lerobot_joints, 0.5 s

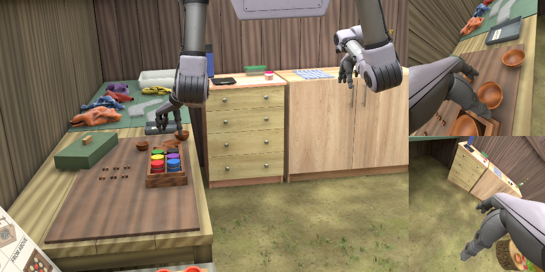R joints -9 16 121 11 -74 9, 430 -330 245, 0 0 -100, 100 0 0, 96, tips 15 -12 123, 26 105 124, 5 106 125, -16 106 122, -40 102 103. L joints -19 6 98 -29 -60 65, 339 381 102, 0 0 -100, -61 -79 0, 86, tips 15 3 125, 25 -98 127, 5 -98 126, -11 -40 66, -27 -37 59. Torso joints 661. Base. Camera -1271 166 600, 95 5 -31, 3 -100 -5
{"right_j1.pos": -8.6, "right_j2.pos": 16.1, "right_j3.pos": 120.5, "right_j4.pos": 11.4, "right_j5.pos": -73.9, "right_j6.pos": 8.6, "right_grip.pos": 100, "right_thumb_x.pos": 15.0, "right_thumb_y.pos": -12.1, "right_thumb_z.pos": 123.1, "right_index_x.pos": 25.9, "right_index_y.pos": 105.4, "right_index_z.pos": 124.4, "right_middle_x.pos": 5.0, "right_middle_y.pos": 106.3, "right_middle_z.pos": 125.3, "right_ring_x.pos": -16.1, "right_ring_y.pos": 106.2, "right_ring_z.pos": 121.7, "right_little_x.pos": -39.7, "right_little_y.pos": 102.0, "right_little_z.pos": 103.2, "left_j1.pos": -18.9, "left_j2.pos": 5.7, "left_j3.pos": 98.4, "left_j4.pos": -28.5, "left_j5.pos": -60.0, "left_j6.pos": 65.1, "left_grip.pos": 89, "left_thumb_x.pos": 14.9, "left_thumb_y.pos": 3.1, "left_thumb_z.pos": 125.5, "left_index_x.pos": 25.1, "left_index_y.pos": -97.5, "left_index_z.pos": 126.8, "left_middle_x.pos": 5.0, "left_middle_y.pos": -97.6, "left_middle_z.pos": 125.6, "left_ring_x.pos": -11.3, "left_ring_y.pos": -40.3, "left_ring_z.pos": 65.8, "left_little_x.pos": -27.0, "left_little_y.pos": -37.4, "left_little_z.pos": 59.1, "t1.pos": 660.6, "forward.pos": 0.0, "left.pos": 0.0, "turn_left.pos": 0.0}

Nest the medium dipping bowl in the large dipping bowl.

{"right_j1.pos": -8.6, "right_j2.pos": 16.2, "right_j3.pos": 120.5, "right_j4.pos": 11.5, "right_j5.pos": -74.0, "right_j6.pos": 8.6, "right_grip.pos": 100, "right_thumb_x.pos": 15.0, "right_thumb_y.pos": -12.0, "right_thumb_z.pos": 123.1, "right_index_x.pos": 25.9, "right_index_y.pos": 105.4, "right_index_z.pos": 124.4, "right_middle_x.pos": 5.0, "right_middle_y.pos": 106.3, "right_middle_z.pos": 125.3, "right_ring_x.pos": -16.1, "right_ring_y.pos": 106.2, "right_ring_z.pos": 121.8, "right_little_x.pos": -39.7, "right_little_y.pos": 102.0, "right_little_z.pos": 103.2, "left_j1.pos": -17.5, "left_j2.pos": 5.3, "left_j3.pos": 94.4, "left_j4.pos": -29.7, "left_j5.pos": -57.6, "left_j6.pos": 66.4, "left_grip.pos": 91, "left_thumb_x.pos": 15.0, "left_thumb_y.pos": 5.8, "left_thumb_z.pos": 124.1, "left_index_x.pos": 24.9, "left_index_y.pos": -99.5, "left_index_z.pos": 125.3, "left_middle_x.pos": 5.0, "left_middle_y.pos": -99.0, "left_middle_z.pos": 125.5, "left_ring_x.pos": -11.4, "left_ring_y.pos": -40.3, "left_ring_z.pos": 65.6, "left_little_x.pos": -27.0, "left_little_y.pos": -37.4, "left_little_z.pos": 59.7, "t1.pos": 660.6, "forward.pos": 0.0, "left.pos": 0.0, "turn_left.pos": 0.0}
